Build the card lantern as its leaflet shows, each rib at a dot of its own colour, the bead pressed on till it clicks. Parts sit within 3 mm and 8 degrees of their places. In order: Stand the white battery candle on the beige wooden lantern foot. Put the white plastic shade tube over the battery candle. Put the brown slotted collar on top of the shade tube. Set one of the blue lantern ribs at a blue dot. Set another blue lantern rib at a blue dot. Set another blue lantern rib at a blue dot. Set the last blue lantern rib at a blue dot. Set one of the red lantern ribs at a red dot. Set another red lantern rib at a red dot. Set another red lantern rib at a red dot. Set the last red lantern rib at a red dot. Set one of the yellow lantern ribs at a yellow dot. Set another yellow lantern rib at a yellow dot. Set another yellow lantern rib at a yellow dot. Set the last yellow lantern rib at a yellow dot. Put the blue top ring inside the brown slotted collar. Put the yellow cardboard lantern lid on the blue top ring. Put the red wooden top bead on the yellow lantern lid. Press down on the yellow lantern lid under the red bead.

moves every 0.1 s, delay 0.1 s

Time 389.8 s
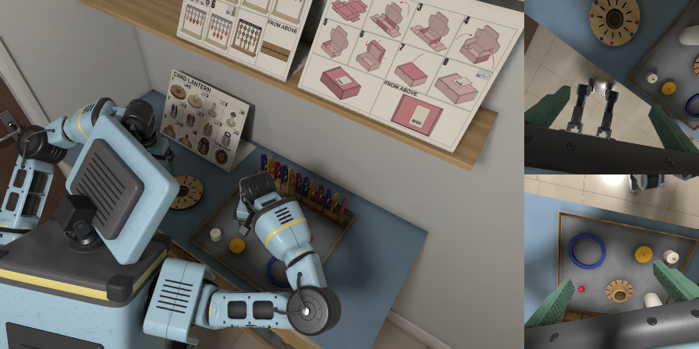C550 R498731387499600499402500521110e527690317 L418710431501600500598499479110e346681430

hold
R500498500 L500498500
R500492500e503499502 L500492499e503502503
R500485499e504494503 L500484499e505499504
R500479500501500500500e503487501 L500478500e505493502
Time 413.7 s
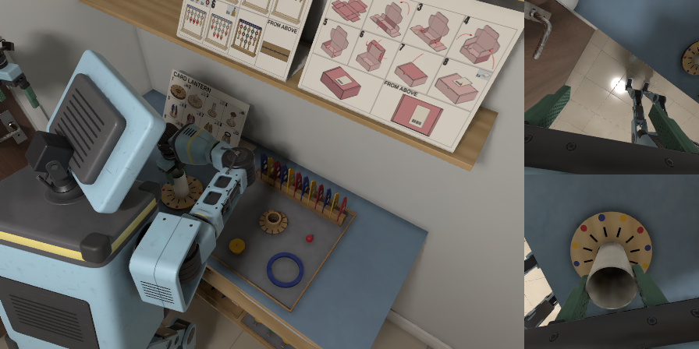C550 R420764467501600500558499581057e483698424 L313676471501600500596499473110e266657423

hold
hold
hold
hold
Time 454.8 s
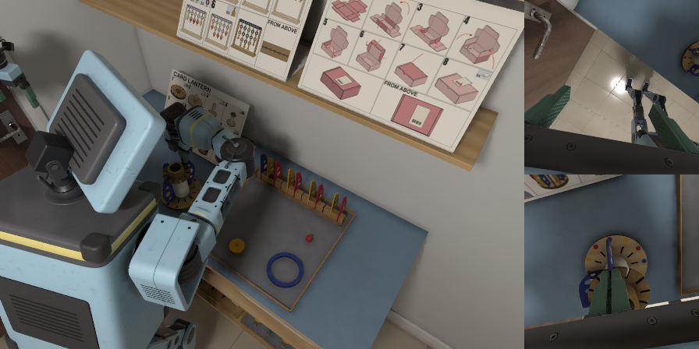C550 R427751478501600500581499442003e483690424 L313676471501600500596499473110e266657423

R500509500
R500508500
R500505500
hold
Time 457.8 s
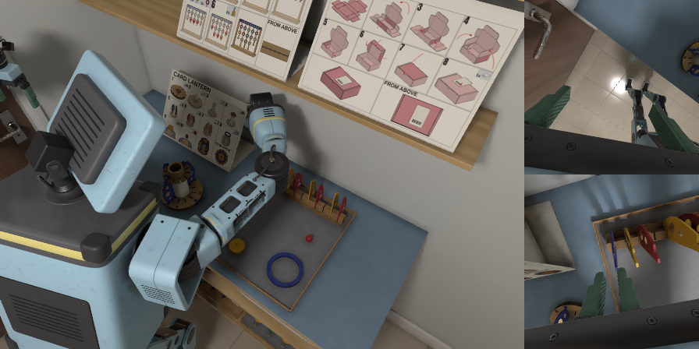C550 R500746487500600499581500442018e506690411 L313676471501600500596499473110e266657423

hold
R500500500
hold
R500502500
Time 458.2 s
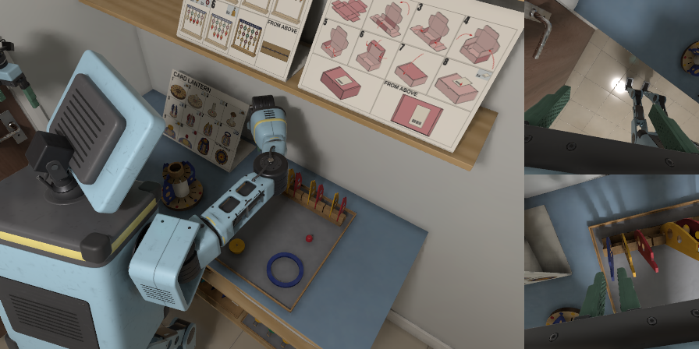C550 R501748488501600500581499442018e506690411 L313676471501600500596499473110e266657423

R500507500
R500513501
R500516501
R500514500
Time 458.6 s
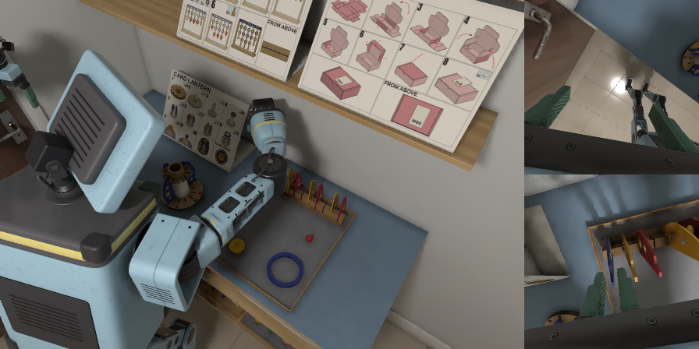C550 R501753488501600499581499442018e505692411 L313676471501600500596499473110e266657423

R500508500
R500503500
hold
R500500500500500500482
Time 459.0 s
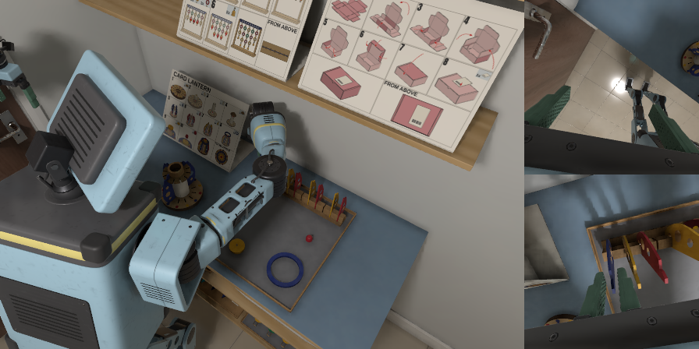C550 R501755488501600500581499442018e505693411 L313676471501600500596499473110e266657423

hold
hold
hold
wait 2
R500490500e501491499
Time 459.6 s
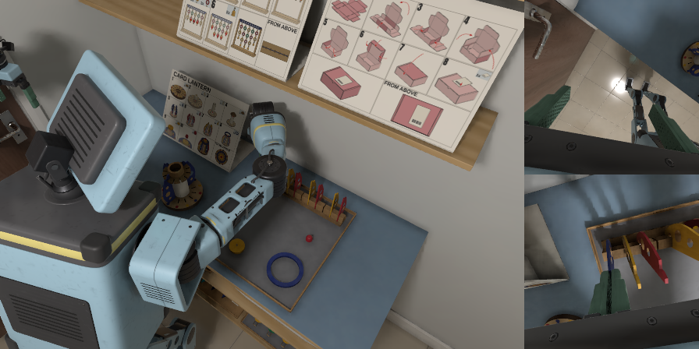C550 R501755488501600499581499442003e505693411 L313676471501600500596499473110e266657423

R499478499
R497464497
R493460492
R485471480
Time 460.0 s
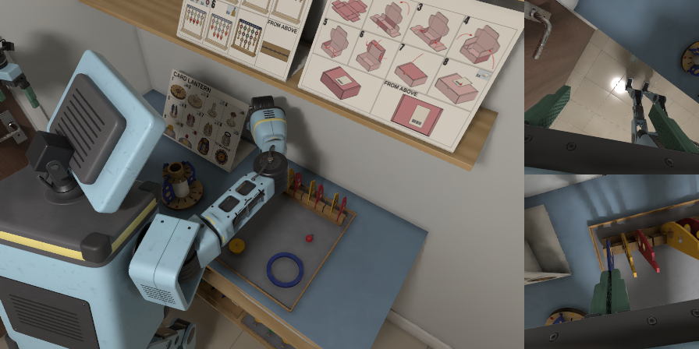C550 R500744487501600500581499442003e507686409 L313676471501600500596499473110e266657423

R476488467
R471498463500503500500
R470500466500508500500
R471502473499516501500
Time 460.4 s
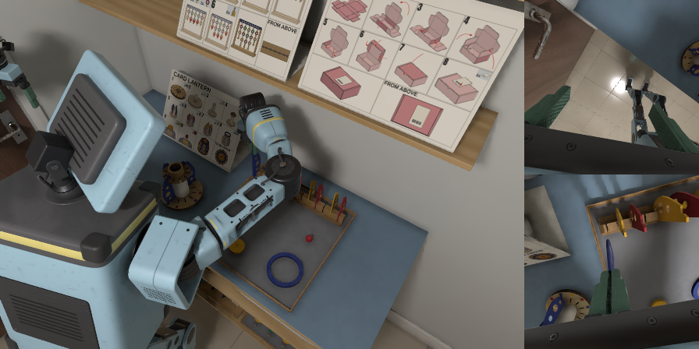C550 R490739473502600500579499439003e517684400 L313676471501600500596499473110e266657423

R473503480499525501500
R474503484500529501500
R474503485500530501500
R474503485500529501500e499497501
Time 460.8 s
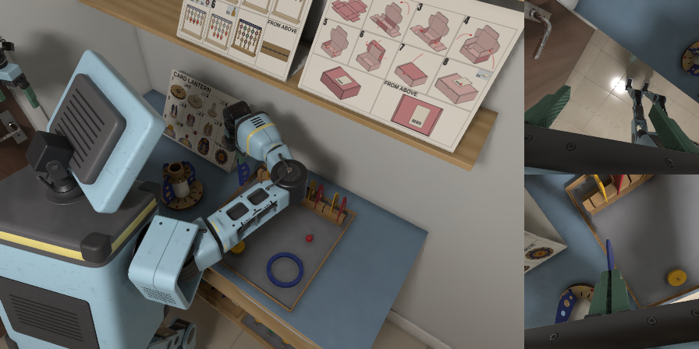C550 R478739464501600500552500414003e518685398 L313676471501600500596499473110e266657423

R473503484500529501500
R473502485500530500500
R474502485499530501500
R474502485499530501500
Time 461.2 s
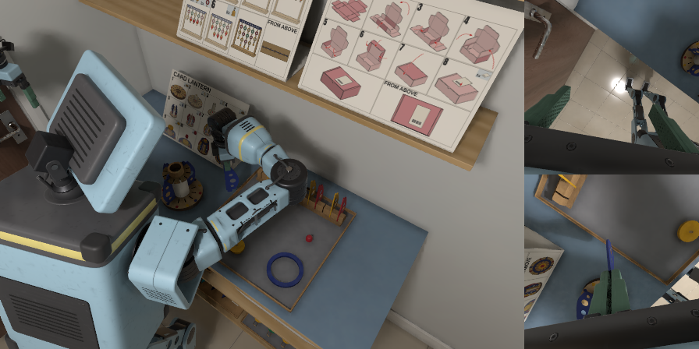C550 R466741457501600500510500400003e517684399 L313676471501600500596499473110e266657423

R475503485500528501500
R482502490500520500500
R492501495500510500500
R496500498500505500500
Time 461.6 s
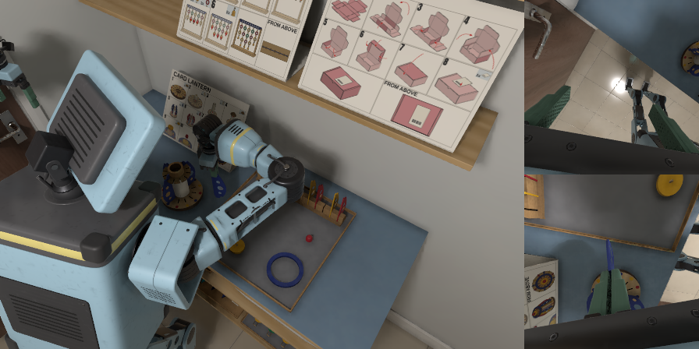C550 R458741452501600500475501403003e516684401 L313676471501600500596499473110e266657423

R497501498500504501500
R497500498500504501500
R497500498500504500500
R496500499500503500500
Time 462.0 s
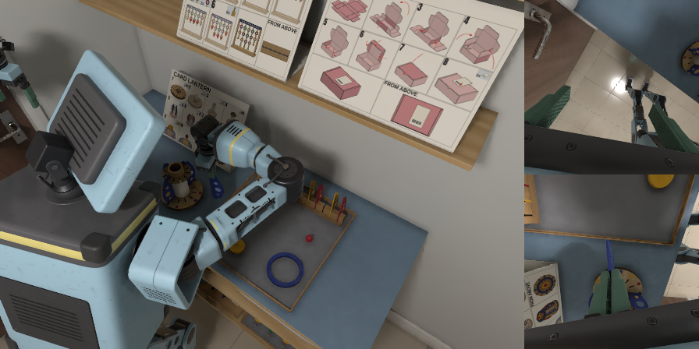C550 R456742451500600500469500405003e516684401 L313676471501600500596499473110e266657423

R496501499500503500500
R496501498500504500500
R497500498500504500500
R497500498500504500500
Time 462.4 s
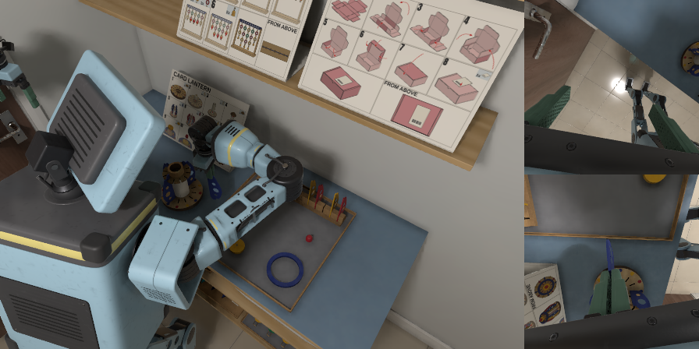C550 R455742450500600501464501407003e515684401 L313676471501600500596499473110e266657423

R488501497499501501500e493477505
R481503496498499501500e484448508
R488501497499501500500e477433505
R502499500501507500500e474429496 Le500500500
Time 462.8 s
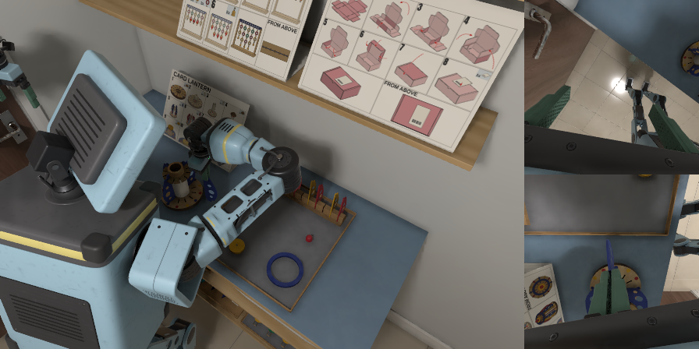C550 R450743449500600499462499407003e509666404 L313676471501600500596499473110e266657423

R499500500501512500500e460430498
R487503499500515500500e438432505
R479508503500514500500e432451511
R473510513500509499500e445481517
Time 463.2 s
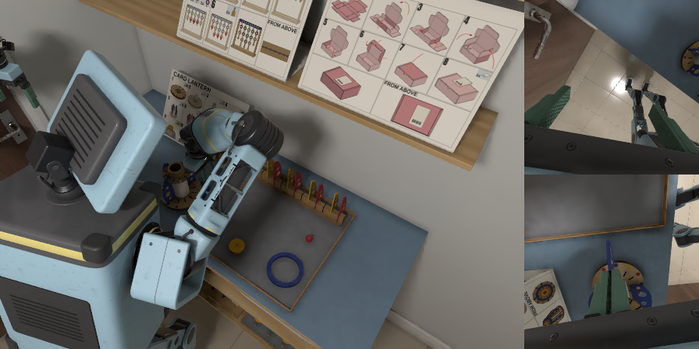C550 R447744449500600500446500416003e486639405 L313676471500600500596500473110e266657423

R472514517e461503521
R477513516e475510518
R485508512e485507511
R493504505e494504505
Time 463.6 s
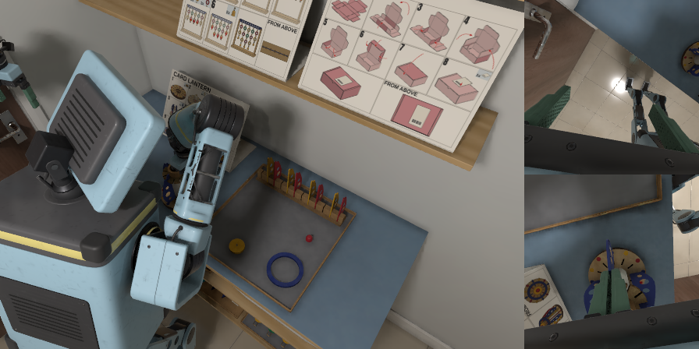C550 R437749455501600500441500419003e473641413 L313676471501600500596499473110e266657423

hold
R500500500
hold
hold
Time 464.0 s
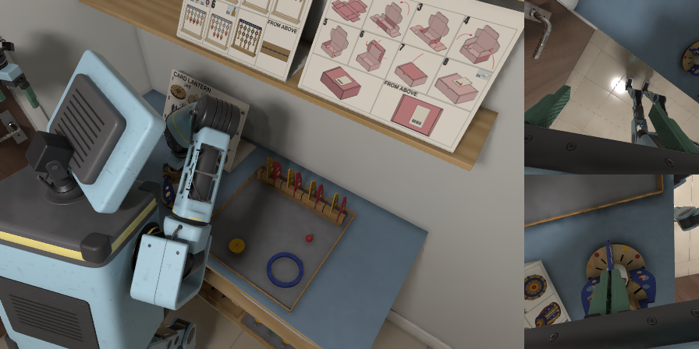C550 R436749456501600500441501419003e472642413 L313676471501600500596499473110e266657423

R502502501
R504503502
hold
hold
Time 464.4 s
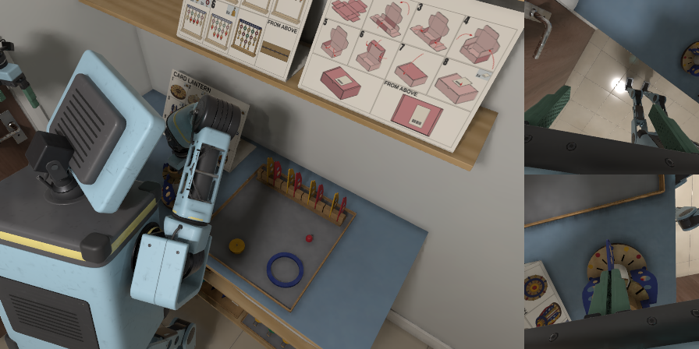C550 R437750457501600500441500419003e473643413 L313676471501600500596499473110e266657423

R499500501
R497500502
R494500504
R492500506
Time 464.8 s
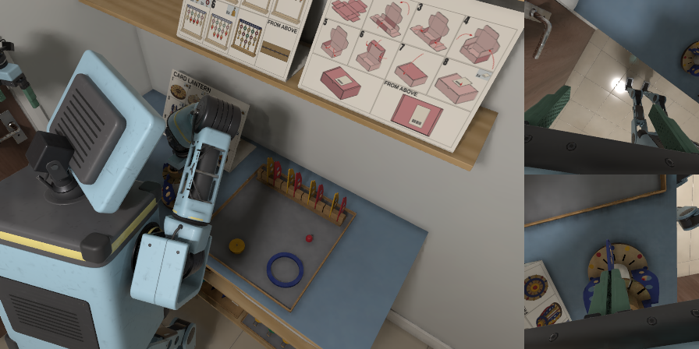C550 R436750457501600500442500419003e472643414 L313676471501600500596499473110e266657423

R494500504
hold
hold
R500500500
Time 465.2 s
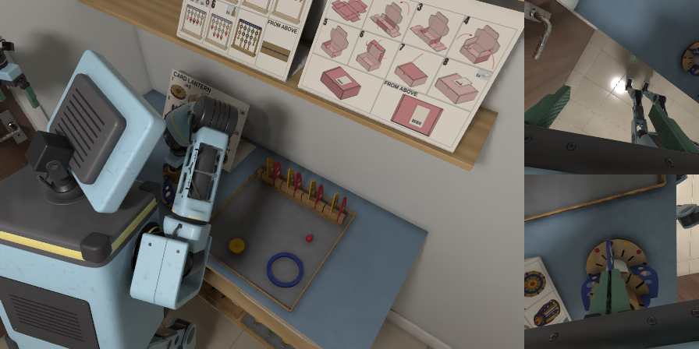C550 R434750459501600500441500419003e471644415 L313676471501600500596499473110e266657423

hold
R496500502
R493500504
R494501504
R497502502
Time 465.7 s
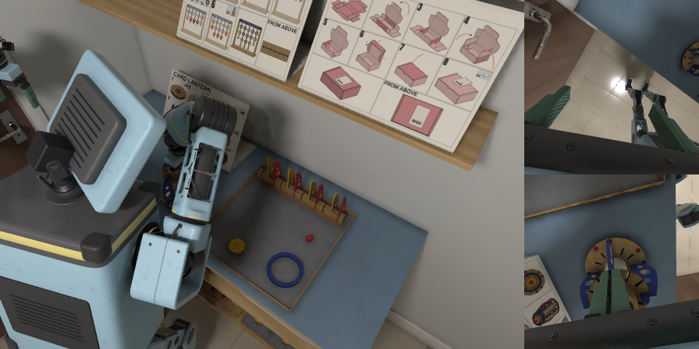C550 R432750460501600500442500419003e469644416 L313676471501600500596499473110e266657423

R500506501
R501508500
R500509500
R500508500
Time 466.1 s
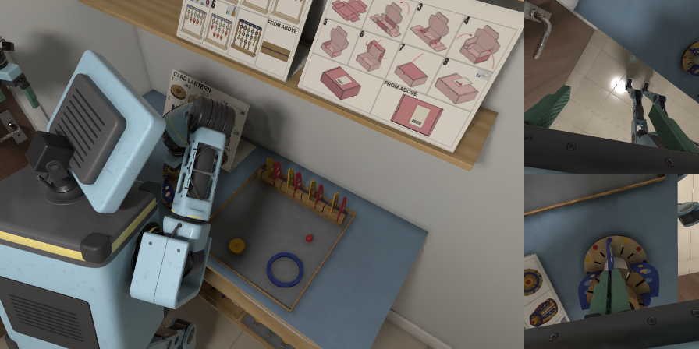C550 R432753460501600500442500419003e469646417 L313676471501600500596499473110e266657423

R500505500
R500502500
hold
hold
R500502500500500500510
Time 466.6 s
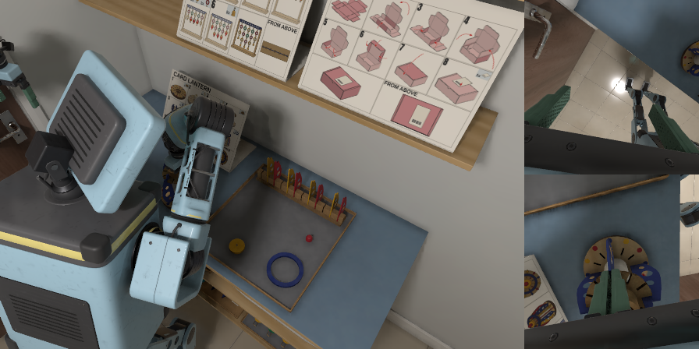C550 R432754460501600500442501419003e468647417 L313676471501600500596499473110e266657423

hold
hold
hold
hold
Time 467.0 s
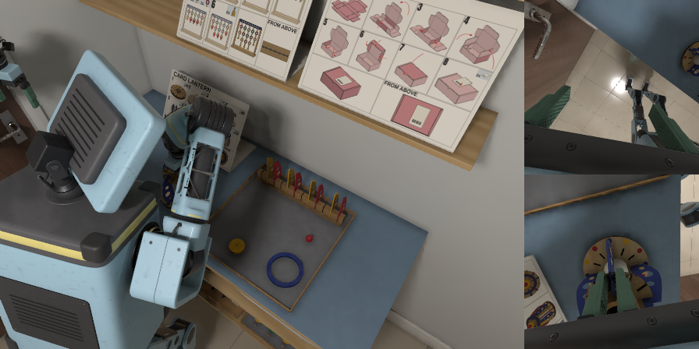C550 R432755460501600500442501419013e468647417 L313676471501600500596499473110e266657423

hold
R500488500
R502477500500499500505
R513470498500496500500
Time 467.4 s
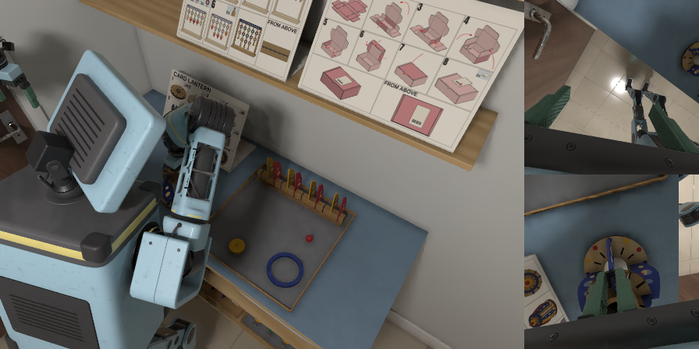C550 R432750460501600500442501419018e469644415 L313676471501600500596499473110e266657423

R527471495500491500500
R541482492500487500500
R551495491500484500500e548504480
R555500491500483500500e558517479
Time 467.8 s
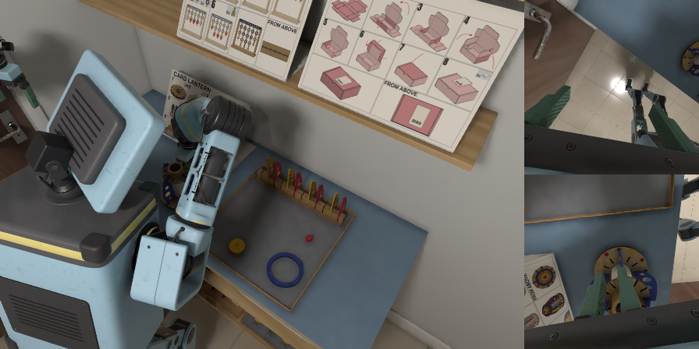C550 R448742457501600500458501409018e485641407 L313676471501600500596499473110e266657423

R556501491500483500500e562526475
R556501490500483499500e559531471
R556501490500482499500e553535469
R555501491500482499500e546537468
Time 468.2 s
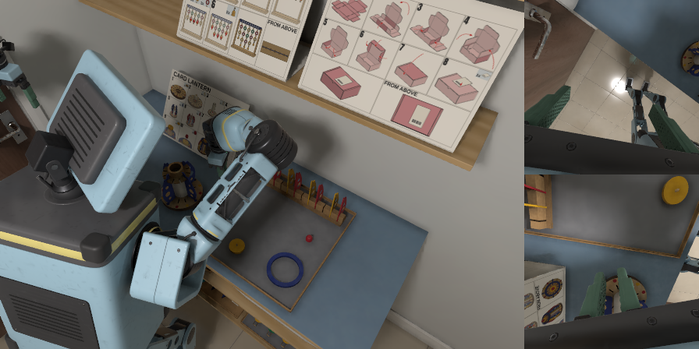C550 R472742453501600500483500401018e511654395 L313676471501600500596499473110e266657423

R555500491500483499500e541537465
R556501490500483500500e532530466
R556500490500483500500e523518468
R554501490500483499500e517514472
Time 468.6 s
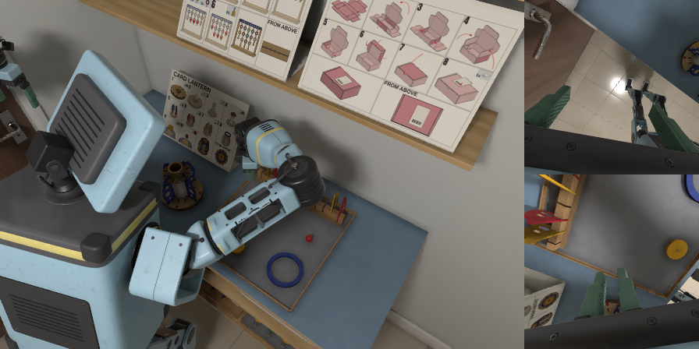C550 R496742449500600500510500400018e525667380 L313676471501600500596499473110e266657423

R554500491500483499500e515518473 Le500501501
R554501490500482499500
R555501490500482500500
R554501490500482500500
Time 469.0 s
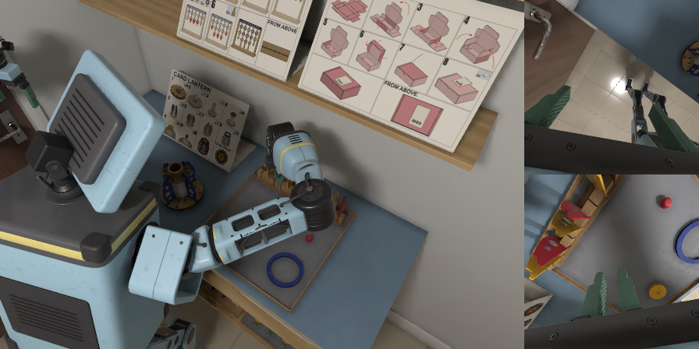C550 R520742445500600500536500407018e531674370 L313676471501600500596499473110e266657423

R554500490500483499500
R554501490500483499500
R554501490501482500500
R554501491501482500500e501503500
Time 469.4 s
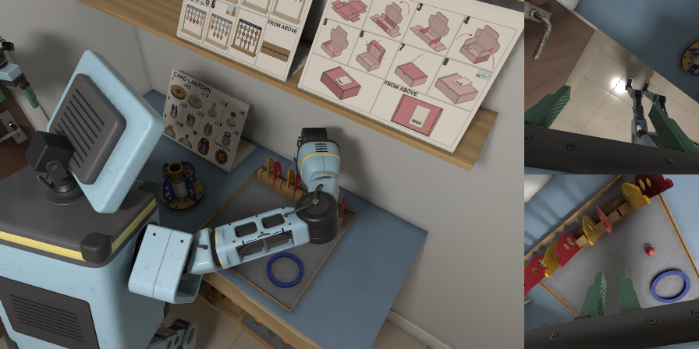C550 R544742441500600500559500419018e533677365 L313676471501600500596499473110e266657423

R554501490500482499500e499501503
R553500491500482499500
R550502491500483499500
R536508494500488498500
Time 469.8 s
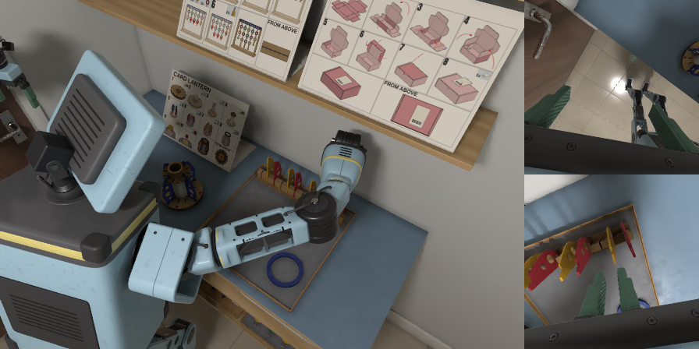C550 R567743437499600500578500437018e532679369 L313676471501600500596499473110e266657423

R520514497500494498500
R508510500500497498500
R502503500
hold
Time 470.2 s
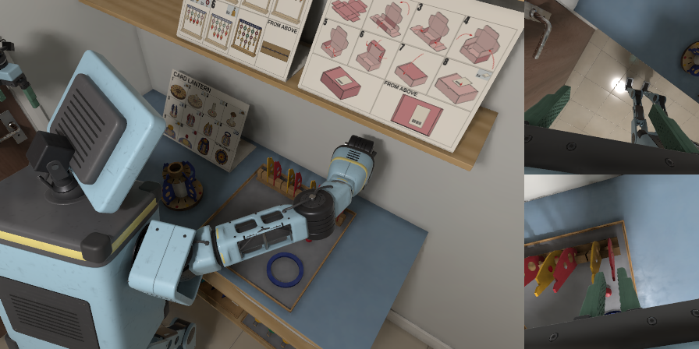C550 R572746437501600500581499442018e532681371 L313676471501600500596499473110e266657423

hold
R499509499
R499517498499500500500
R500519498
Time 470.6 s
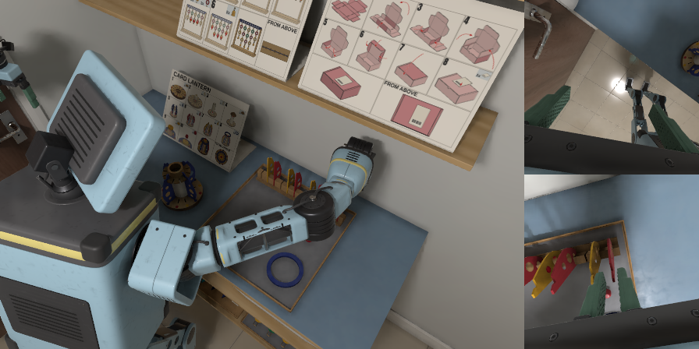C550 R572750436501600499581498442018e532682371 L313676471501600500596499473110e266657423

R500517500
R500511500
hold
hold
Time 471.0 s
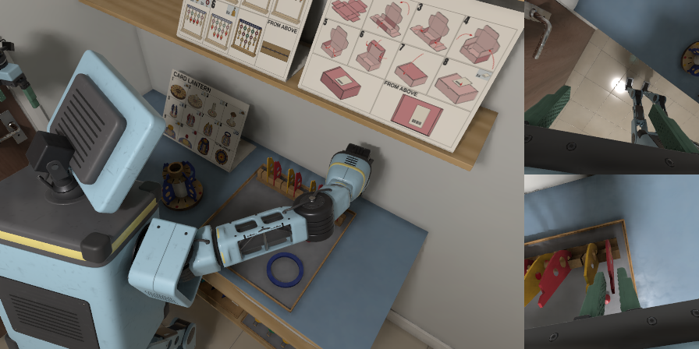C550 R572755436501600499581498442018e532684371 L313676471501600500596499473110e266657423

R500499500500501500482
hold
hold
hold
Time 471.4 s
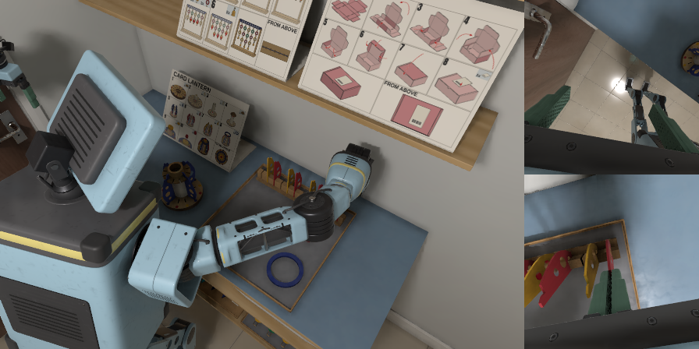C550 R572755436501600499581498441003e532684371 L313676471501600500596499473110e266657423

hold
hold
R500489500
R499476500
R496464496
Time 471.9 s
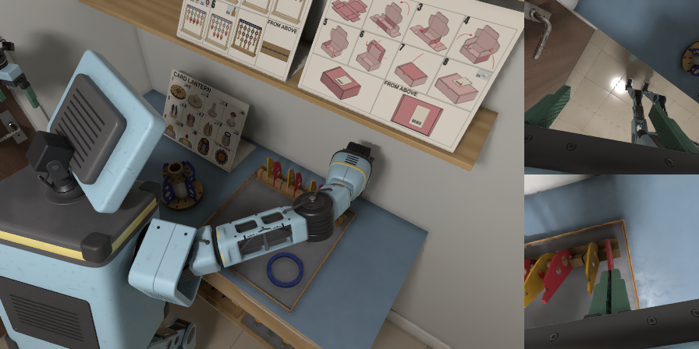C550 R572750436502600499581498441003e532682370 L313676471501600500596499473110e266657423

R491460489
R482472476500499501500e507489464
R474490465
R467500466500494501500
